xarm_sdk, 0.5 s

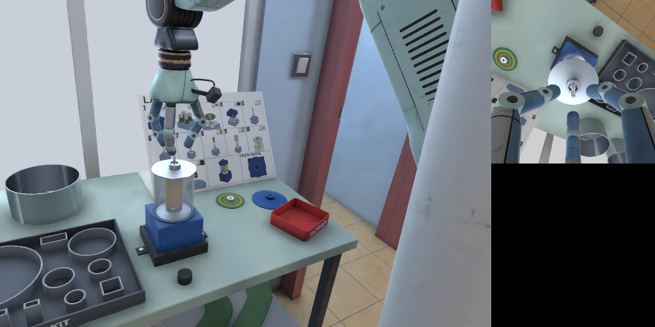R 502 173 251, 0 -1 -100, -5 100 -1, 40, tips 0 -28 146, 24 14 147, -24 14 146. Camera -107 358 503, 79 -46 -41, -46 -88 10
arm.set_servo_cartesian([501.7, 173.4, 251.3, -179.5, -0.3, -176.9])
arm.set_gripper_position(237)
arm.move_thumb(0.0, -27.6, 146.2)
arm.move_index(23.9, 14.3, 146.7)
arm.move_middle(-24.2, 13.9, 146.3)

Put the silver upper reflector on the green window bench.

arm.set_servo_cartesian([500.8, 173.2, 211.8, -179.8, -0.3, -176.9])
arm.set_gripper_position(147)
arm.move_thumb(0.0, -20.3, 146.2)
arm.move_index(16.0, 9.2, 146.8)
arm.move_middle(-17.4, 10.4, 146.3)
